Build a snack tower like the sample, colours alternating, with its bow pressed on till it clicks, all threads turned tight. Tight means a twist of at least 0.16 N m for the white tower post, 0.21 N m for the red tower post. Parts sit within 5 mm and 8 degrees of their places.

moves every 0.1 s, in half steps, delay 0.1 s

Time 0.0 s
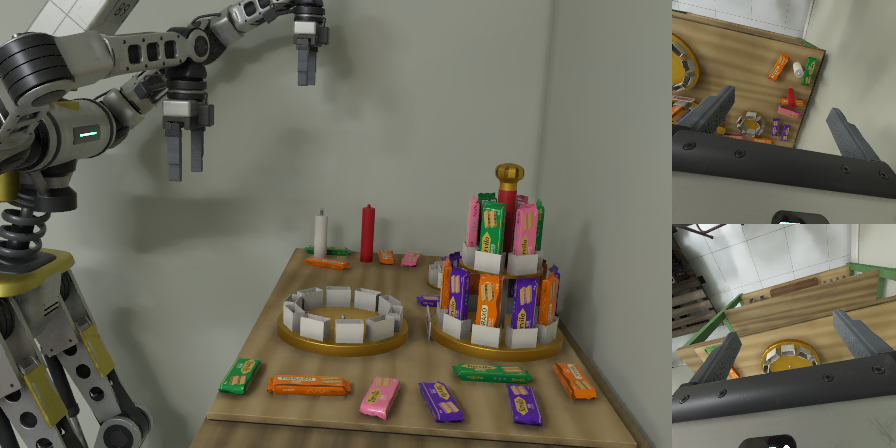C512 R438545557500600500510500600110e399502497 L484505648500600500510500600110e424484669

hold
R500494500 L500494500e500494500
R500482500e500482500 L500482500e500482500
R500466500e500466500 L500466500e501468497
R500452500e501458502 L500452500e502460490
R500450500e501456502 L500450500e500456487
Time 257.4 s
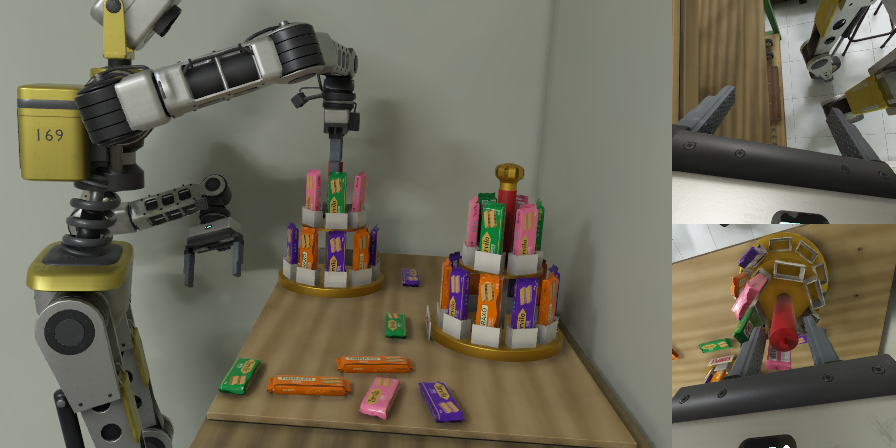C512 R502549614500600500506500600046e484491544 L439610617507578438410532530110e366585642

R500500500499500498477
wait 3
R500500500500500500492
R500492500
R500484500500504500500
R500482500500516500500
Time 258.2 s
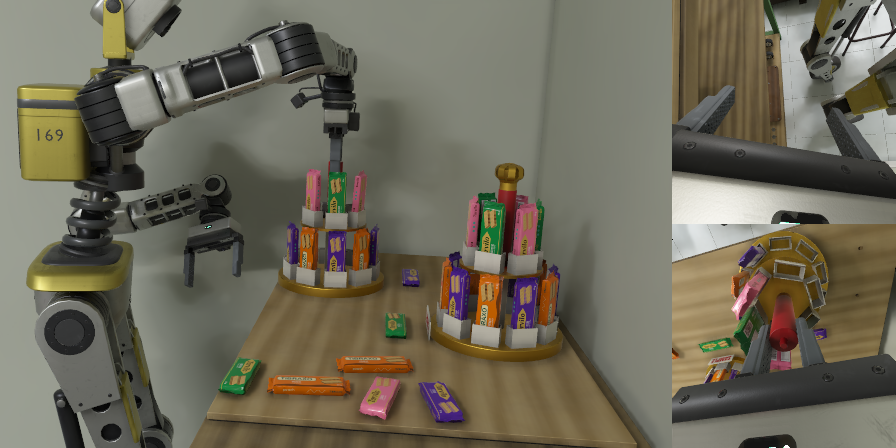C512 R502549614501600500506500600029e484491544 L439610617507578438410532530110e366585642

R500484500500530500500
R498490501500548500500
R500492500500564500500e493482503
R500486500499576498500e491478504
R497486499497582499500e490480507
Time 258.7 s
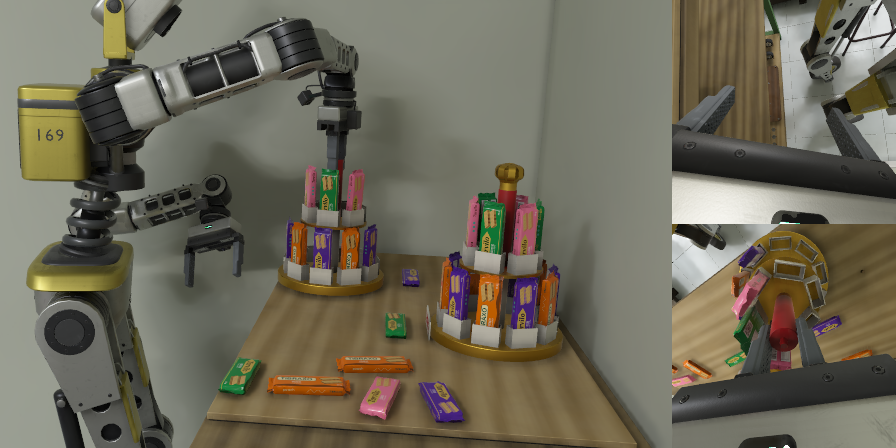C512 R502547614500600500542500591029e483489544 L439610617507578438410532530110e366585642

R497490499500584500500e491482504
R500494500500586500500e491484504
R500492500499586498500
R497492499499586498500
R497492499500586500500
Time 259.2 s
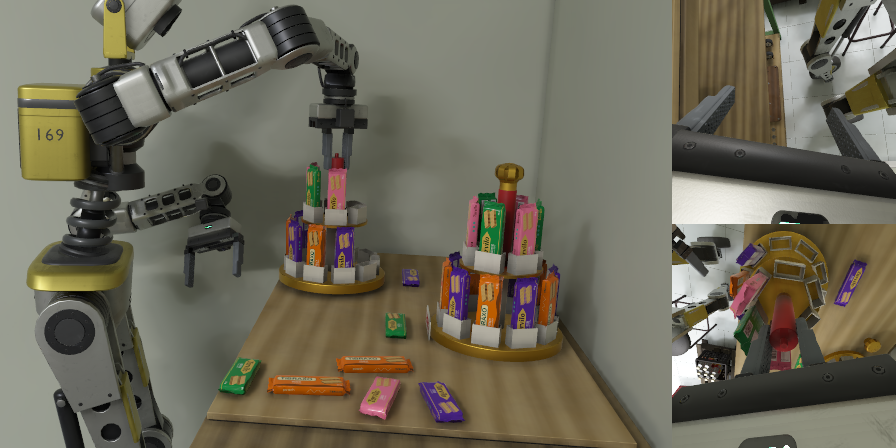C512 R503547614501600499595500532029e481485546 L439610617507578438410532530110e366585642

R499492498501586502500
R500492500500586500500e488482508
R498492501500586500500e486478509
R497492499500586500500e486478507
R499492498500586500500
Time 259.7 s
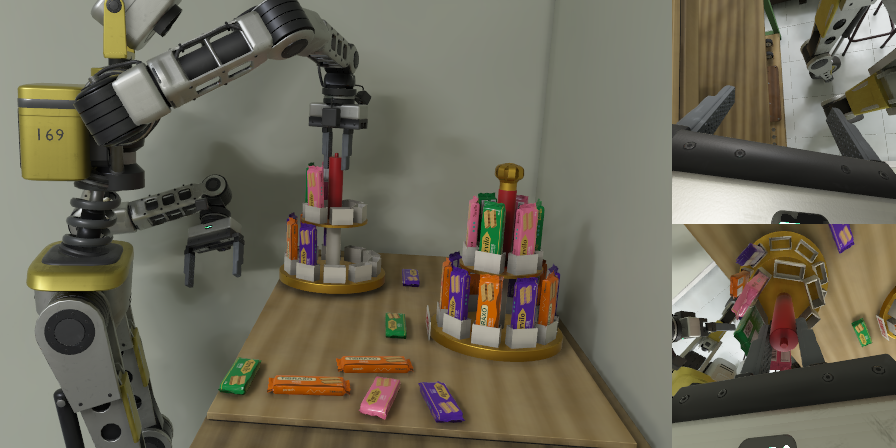C512 R502546614500600499588500452029e478481547 L439610617507578438410532530110e366585642

R500492500499588498500
R498492501499586498500
R498494501500578500500
R499492498501570502500
R500492500502556499500
